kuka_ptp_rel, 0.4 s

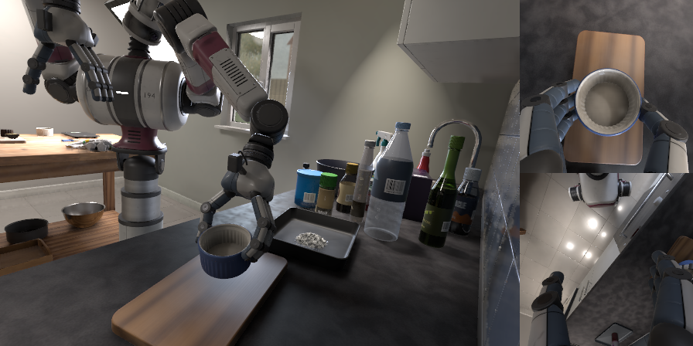R joints 152 -3 45 85 -20 -72 -41, 460 27 308, 0 0 -100, 0 100 0, 126, tips 0 -75 145, 23 74 147, 0 74 147, -23 74 147. L joints 121 -5 -41 94 93 -54 -22, 618 392 82, 47 -21 -86, -42 -91 0, 81, tips 0 51 145, 23 -46 146, 0 -47 146, -23 -42 147. Torso joints 255. Camera 1044 422 304, -98 2 -22, 0 100 10

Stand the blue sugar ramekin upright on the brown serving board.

R: PTP_REL {A1 0.09, A2 0.05, A3 0.03, A4 0.05, A5 0.01, A6 -0.02, A7 0.01}
L: PTP_REL {A1 -2.37, A2 5.48, A3 5.81, A4 2.28, A5 16.03, A6 -2.10, A7 -17.81}
L: GRIP(66.1)
